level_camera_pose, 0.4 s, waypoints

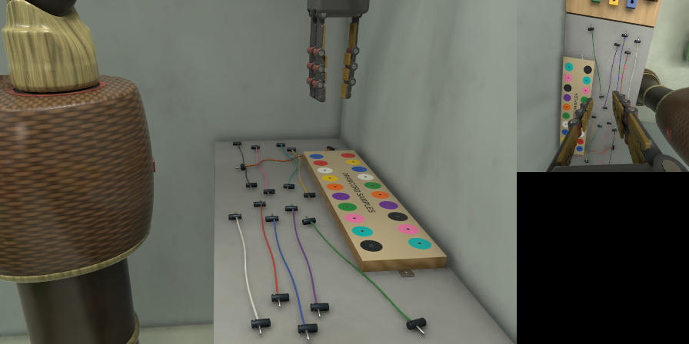R 129 151 770, 0 100 0, -96 0 -27, 40. Base. Camera 475, 0 37 93, 100 0 0
R532538443500600500404500473040 B500500500

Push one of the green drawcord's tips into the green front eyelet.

B516578500
